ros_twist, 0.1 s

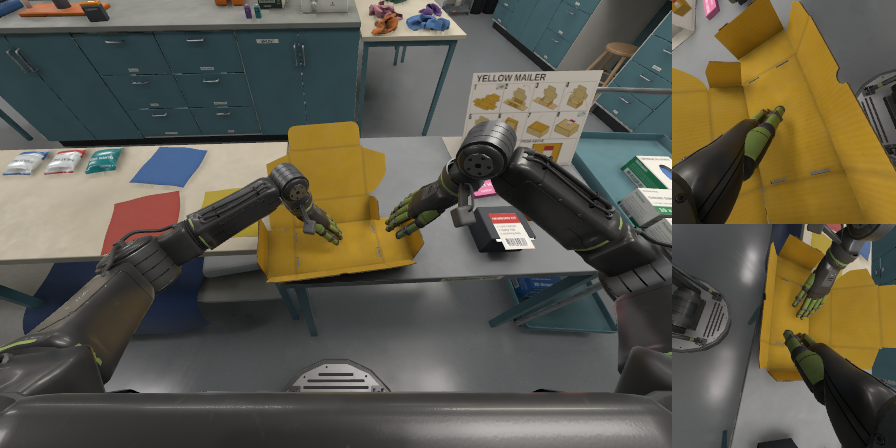R 398 -215 975, -10 -46 -88, 38 80 -46, 30, tips 55 104 74, 27 143 97, 5 154 102, -18 145 97, -40 123 85. L 461 80 837, -16 39 -91, -37 83 42, 29, tips 56 -104 74, 27 -143 97, 4 -153 102, -18 -145 97, -40 -123 85. Base. Head 0 54. Camera 94 -1 1429, 59 0 -81, 0 -100 0

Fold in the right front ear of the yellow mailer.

right_twist: {linear: {x: -0.056, y: -0.074, z: -0.035}, angular: {x: -0.05, y: -0.03, z: 0.67}}
right_gripper: {position: 0.030}
right_thumb: {thumb_x: 0.000, thumb_y: 0.000, thumb_z: 0.000}
right_index: {index_x: 0.000, index_y: 0.000, index_z: 0.000}
right_middle: {middle_x: 0.000, middle_y: 0.000, middle_z: 0.000}
right_ring: {ring_x: 0.000, ring_y: 0.000, ring_z: 0.000}
right_little: {little_x: 0.000, little_y: 0.000, little_z: 0.000}
left_twist: {linear: {x: 0.001, y: -0.004, z: 0.000}, angular: {x: 0.00, y: 0.00, z: 0.00}}
left_gripper: {position: 0.015}
left_thumb: {thumb_x: 0.000, thumb_y: 0.000, thumb_z: 0.000}
left_index: {index_x: 0.000, index_y: 0.000, index_z: 0.000}
left_middle: {middle_x: 0.000, middle_y: 0.000, middle_z: 0.000}
left_ring: {ring_x: 0.000, ring_y: 0.000, ring_z: 0.000}
left_little: {little_x: 0.000, little_y: 0.000, little_z: 0.000}
cmd_vel: {linear: {x: 0.000, y: 0.000}, angular: {z: 0.00}}
head: {pan: 0.00, tilt: 0.00}
